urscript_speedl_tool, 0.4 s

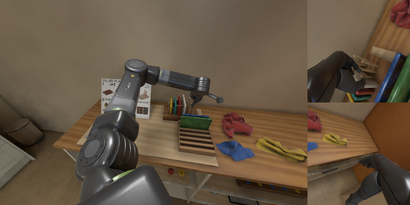R 529 300 2, 0 100 0, 86 0 51, 96, tips 15 -12 123, 21 106 124, 4 106 125, -13 107 122, -28 104 102. L 255 412 538, -19 96 20, -61 5 -79, 10, tips 15 -29 124, 15 -64 125, 7 -44 74, -10 -40 66, -21 -39 60. Base. Head 60 36. Camera 613, -1 59 80, 100 2 0

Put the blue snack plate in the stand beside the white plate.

speedl(in_tool([-0.001, 0.000, 0.000, 0.00, 0.00, 0.00]), a=5) # right
rq_move(0) # right
set_thumb([0.000, 0.000, 0.000]) # right
set_index([0.000, 0.000, 0.000]) # right
set_middle([0.000, 0.000, 0.000]) # right
set_ring([0.000, 0.000, 0.000]) # right
set_little([0.000, 0.000, 0.000]) # right
speedl(in_tool([0.042, 0.034, -0.014, -0.19, -0.01, -0.65]), a=5) # left
rq_move(229) # left
set_thumb([0.000, 0.000, 0.000]) # left
set_index([0.000, 0.000, 0.000]) # left
set_middle([0.000, 0.000, 0.000]) # left
set_ring([0.000, 0.000, 0.000]) # left
set_little([0.000, 0.000, 0.000]) # left
set_base([0.000, 0.000, 0.000])
set_head([0.00, 0.00])
